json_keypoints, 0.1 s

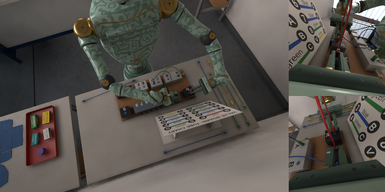R 493 184 896, -1 80 -60, 100 0 -1, 12. L 492 297 890, 0 -97 -25, -100 0 0, 12. Base. Camera 745 -56 1801, -33 3 -94, 29 96 -7
{"right": {"points": [494.2, 87.2, 967.2, 477.4, 183.6, 895.9, 509.0, 183.7, 895.6]}, "left": {"points": [492.5, 413.5, 920.8, 476.4, 297.4, 890.5, 508.1, 297.4, 890.4]}, "base": [0.0, 0.0, 0.000]}

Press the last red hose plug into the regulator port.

{"right": {"points": [494.3, 87.6, 966.1, 483.5, 183.8, 894.4, 503.5, 183.8, 894.2]}, "left": {"points": [493.1, 413.1, 916.3, 482.6, 297.5, 884.2, 502.6, 297.5, 884.1]}, "base": [0.0, 0.1, 0.000]}
